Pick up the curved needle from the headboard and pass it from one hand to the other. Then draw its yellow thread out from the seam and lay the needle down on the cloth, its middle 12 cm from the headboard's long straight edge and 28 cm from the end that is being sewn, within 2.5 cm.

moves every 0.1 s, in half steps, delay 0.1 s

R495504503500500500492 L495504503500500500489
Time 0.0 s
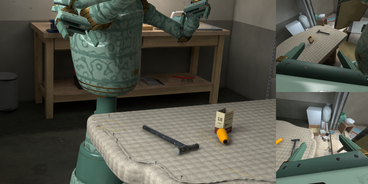C517 R455575629541541419421472446110e494528680 L564572772480544412417539539110e559601870

R490510498500498498500 L487508493502498502500
R485534495504494499492 L472522478503494505480
R479562491509490498500 L456536460507490506500
R477582493511488496491 L442548447510486508489
R479592504511488496500e500554469 L437554441510484510500
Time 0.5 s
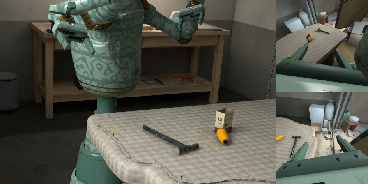C517 R453585627546544423423476440085e489530675 L558578766483547413413534535077e559603868

R484594517511488498492e504560472 L437558443510484510489
R490590527509488498500e507556477 L439558444512484511500
R494588536509488498492e511554480 L441558442512484511489
R497588542511488498500 L439560440512484509500e489528426
R498586547511490498492 L439562440512484509489
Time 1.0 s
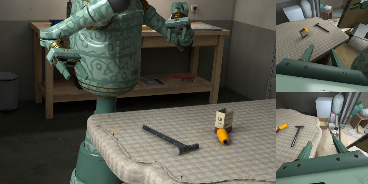C517 R451610634555550433430483430069e476542662 L543593750491554416406522525055e559609853

R503582552511490496500 L439562440512484511500
R506580559511488496492 L441562442512484511489e485512435
R509576561511488498500 L443564443512484509500e500490445
R512574566511490498491 L444564439512484509489e520454447
R517566571511488498500e511536498 L448566438512484511500e533424444
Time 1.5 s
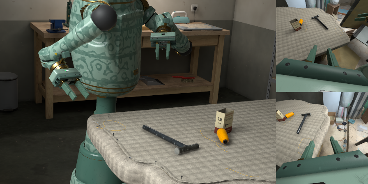C517 R453632648562554443437492423044e465557655 L527610733496562422401510513022e557612834

R522560576511488498500e506528499 L463564435510482508500e530414437
R522548570511488498500e516522501 L476556442507484506500e514438446
R518532557510490500500e524512503 L489544457505488503500e499472465
R513520544506492499500e530502502 L496532471504492501500e496496483
R508514530504494499500e534498503 L499520484502496500500e497506497
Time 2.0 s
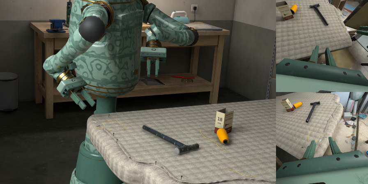C517 R459645666568556453444499417044e456567653 L519625719500569428400500501022e561595817

R504510517e538492502 L500512490500498500500e499508506
R500506508 L499506496
hold
R498504502502500500500 L498500500
hold
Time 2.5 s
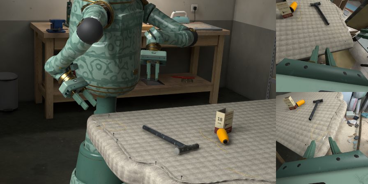C517 R460646669569557455445500416044e454569653 L520628717500570429400499499022e560596814

hold
R496502501
hold
hold
L493500503
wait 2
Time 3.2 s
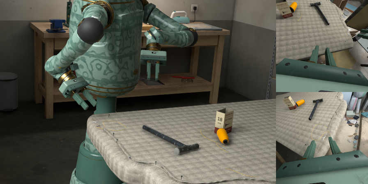C517 R460646669569557455445500416044e454569653 L519628717500570429400499499022e560596814

R500508500500500500477
R516532493
R528554486500502500500e518496502
R528554486500504500500e464474498
R518542492e440472501 L498500500
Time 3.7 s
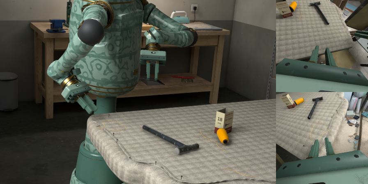C517 R464652667568557454445500417021e453570653 L519628717500570429400499499022e560596814

R509530498e460484504
R502522500e487490501
R500514500e504494501
R500510498 L500500498498498498500
hold
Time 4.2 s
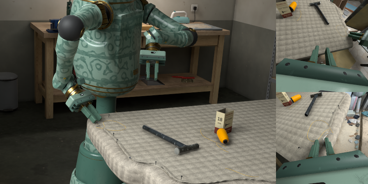C517 R467659666568557454444500417021e437568654 L519628717500570429400499499022e560596814

hold
hold
hold
R493508496502502502497
Re517488496
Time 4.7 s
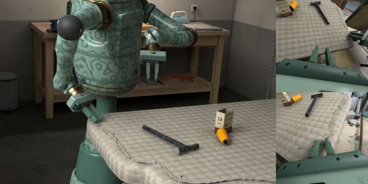C517 R468659666568556454444500417021e436568654 L519628717500570429400498499022e560596814

hold
R495506497502500500497
L501498496
R495506497502500502497
R494506499
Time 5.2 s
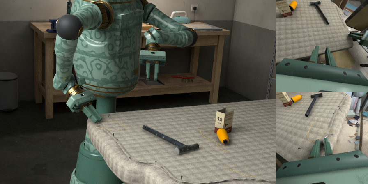C517 R468659666568556454444500417015e436568655 L519628717500570429400499499022e560596814

R494506499502502500497
hold
R492506498502500502497
hold
hold
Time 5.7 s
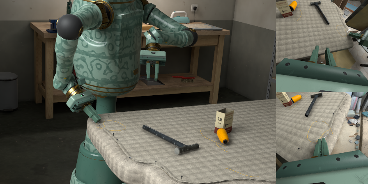C517 R468659666568557454444500417001e436567654 L519628717500570429400498499022e560596814

R494498501500498500500 L501500494
R496488501500492500500 L500502492
R503478505500486500500e557464494 L498504489
R512472513500480500500 L499506487
R524472524500474500500 L501508486
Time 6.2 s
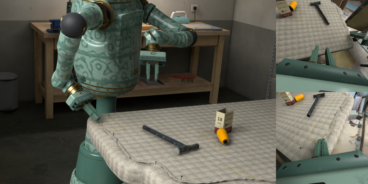C517 R468656666571557458449500414001e440565654 L519629716500570429400499499022e559596813

R534476532500468500500 L501508486
R539482535500466500500 L499506487
R545484538500466500500 L499506487
R546488541498466500500 L499508487
R546490543498466498500 L499508487
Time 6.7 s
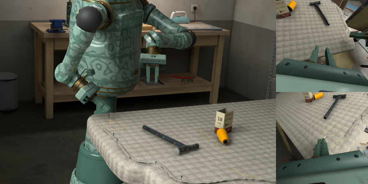C517 R478650674579558480475500403001e454559654 L519631712500570429400499498022e558598811

R548490545500466498500 L499506487
R549490546500466500500 L499506487
R549492546500466500500 L499506487
R548494543500468500500e614474539 L501506488
R543496538502474500500e667504571 L500506490
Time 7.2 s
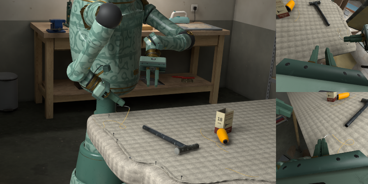C517 R492647685582557505506500400001e471555657 L519633709500570429400499498022e556599809

R537498537502476500500e671516588 L500506492
R537500539500476500500e634508588 L500506492
R539498539500474500500e609494591 L498504489
R542496542500470498500e601488600 L495508487
R531498535500476498500e576484584 L495516476
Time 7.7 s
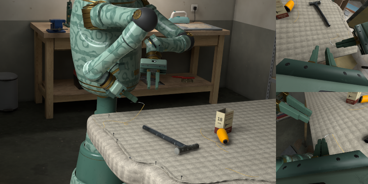C517 R505645695578558525531500405001e503558675 L520635706500570429400499498022e554600807

R519500525500484500500e550484564 L497520467
R510500512500492500500e531484546 L496518471
R503502507500496500500e521486533 L496514481
Re517488526
L498502500
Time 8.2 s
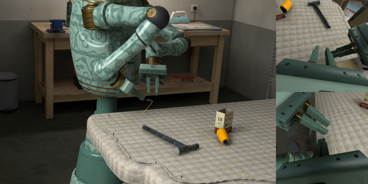C517 R511644701574558536543501410001e513558686 L519639698501570428400499498022e550602803

L498502502
hold
hold
L495502503
hold
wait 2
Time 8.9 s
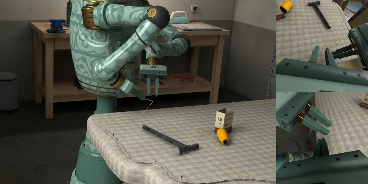C517 R511644701574558536543501410001e513558686 L520639698501569428400499498022e550602803

R491504502
hold
R491504502
R493504503
hold
L496504501500500498497
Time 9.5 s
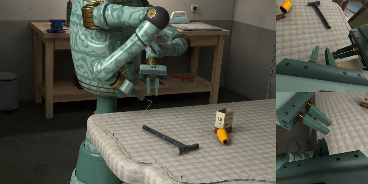C517 R511645701574558536543501410001e513558686 L520639698501570428400499498022e550602803

L495516495500496498496e497500495
L495526487500492498497e495492485
L497524485498492498500e496484483
L498518489498494498500e499484487
L499510494e501490494
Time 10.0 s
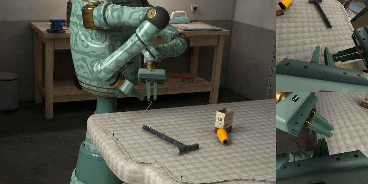C517 R511645701573558536543501410001e513558686 L519644696503570429400499494016e549600800

L500506498499498496500e502496498
Le503498503
L498498502498500498497
hold
L500500502498500498497
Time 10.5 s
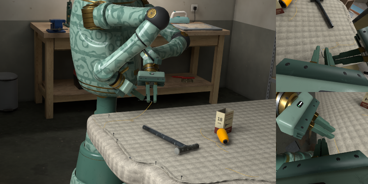C517 R511645701574558536543501410001e513558686 L519645695505570429400499492013e549599798

hold
L500500500499500496497
hold
L498498500499502496497
hold
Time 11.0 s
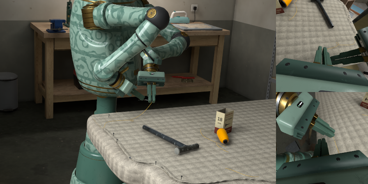C517 R511645701574558536543501410001e513558686 L519645695505570429400499491005e548599798

hold
R493504496498500500500
hold
L501500504499502496508
R494502499
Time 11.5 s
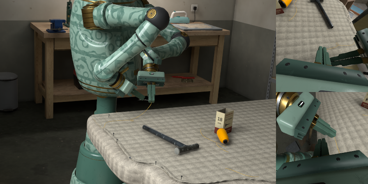C517 R511645701574557536544501410001e513559686 L519645694505570429400498491001e548599798

hold
L500498502499500496508
hold
hold
hold
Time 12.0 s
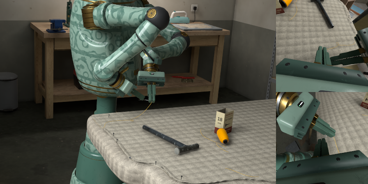C517 R511645701574557536544500410001e513558686 L519645695505570429400498491003e548599798

hold
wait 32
R494504499500500500519
hold
R496502501 L498498502498502498508
R495502503 L500498500
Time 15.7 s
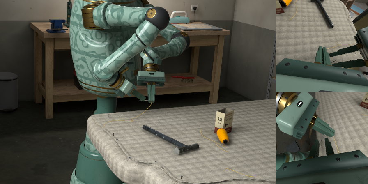C517 R511645701574557536544500410020e513558686 L519645695505570429400499491002e548599798

R493500503500500500520
R486490497
R475478491500500500520
R457460482 L505494497497502497500
R442446473 L516488493495504497500
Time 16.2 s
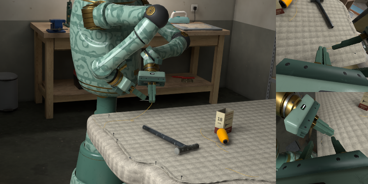C517 R506639699574558536543500410060e511555683 L520645694505570428400499492001e549599798

R436440466 L532480486495508497500
R436444464e486458499 L541476482494510501500
R447458470 L545474481492510500500
R460470477 L547472482492510500500
R472482486 L540476484494510501500
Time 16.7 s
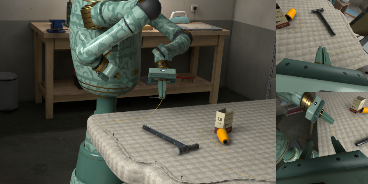C517 R494626691573558535543500410060e504548678 L530639689500565424400500500001e552596801

R481490492 L531478488494508501500
R488496497 L518486494496506501500
L509492498498504500500
L500496502
hold
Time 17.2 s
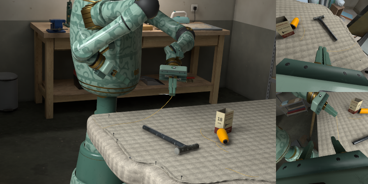C517 R491623689573558536543500410060e502546676 L539634686496561421400500505001e554593802

hold
R494504501 L492504507
hold
hold
hold
L485514503500502500500
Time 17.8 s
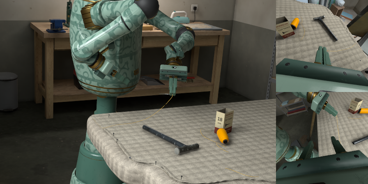C517 R491623689574558536543501410060e502547676 L539634686496561421400500505001e554593801

L477526501
L468544497498504500500
L462558494498506500500
L462568496498506500500
L467570499498504500500
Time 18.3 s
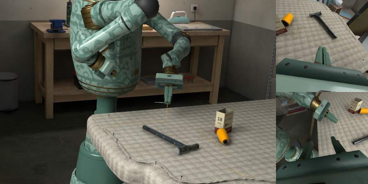C517 R491623689573558536543501410060e502547676 L533644683493560420400499508001e550599800

L478562506496504499500
L486548509497504497500
L490534510498504498500
L490522510
L492514510
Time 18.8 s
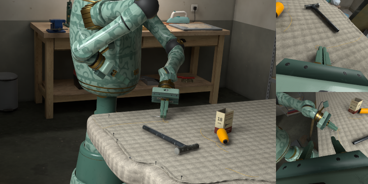C517 R491623689573558536543501410060e502547676 L531657682491558419401500511001e543608799

L490508510499502496512
hold
L491502512
hold
hold
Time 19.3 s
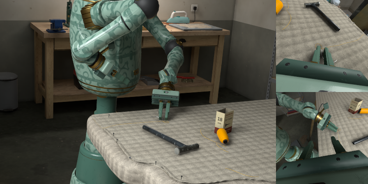C517 R491623689574558536543501410060e502547676 L531658682490557418401499511014e542609799

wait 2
L491490512
L491478514501502496531
L491464521500502498500
L491454531502502498540
L495446544500502498517
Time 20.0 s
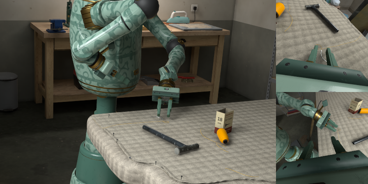C517 R491623689573558536543501410060e502547676 L531654683490557419401499511043e545607800

L496442554500500498500
L499444563
L499448563
L498460555
L497472542
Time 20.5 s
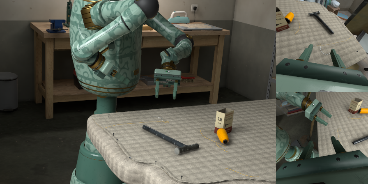C517 R491623689574558536543501410060e502547676 L533637698491557419401500510060e557602815

L496484530
L494492517
L492498509
hold
L493504505
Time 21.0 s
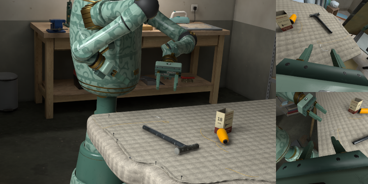C517 R491623689574558536543501410060e502547676 L533633703491557419401499511060e559600818

hold
hold
hold
L493504505
L493506505
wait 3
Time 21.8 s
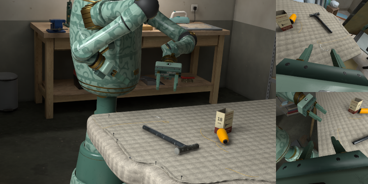C517 R491623689574558536543501410060e502547676 L533634703491558419401499511060e559600818

hold
hold
hold
hold
hold
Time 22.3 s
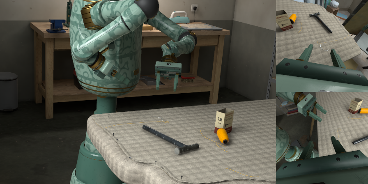C517 R491623689574558536543501410060e502547676 L533634703491558419401499511060e559600818

hold
hold
hold
hold
hold
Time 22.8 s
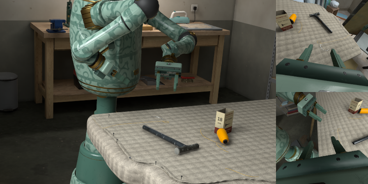C517 R491623689574558536543501410060e502547676 L533634703491558419401499511060e559600818

done
